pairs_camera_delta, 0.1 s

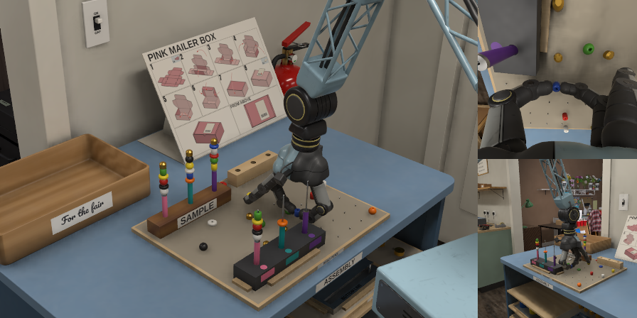R 129 122 1602, -6 85 52, -78 -36 51, 10, tips 0 -20 158, 30 112 167, 0 14 160, -30 112 167. Camera 919, 1 -87 -49

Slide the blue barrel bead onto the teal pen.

position x=+0 y=-2 z=-1 grip=-10 thumb thumb_x=+0 thumb_y=+2 thumb_z=-1 index index_x=+0 index_y=+4 index_z=-4 middle middle_x=+0 middle_y=-3 middle_z=-1 ring ring_x=+0 ring_y=+0 ring_z=+0
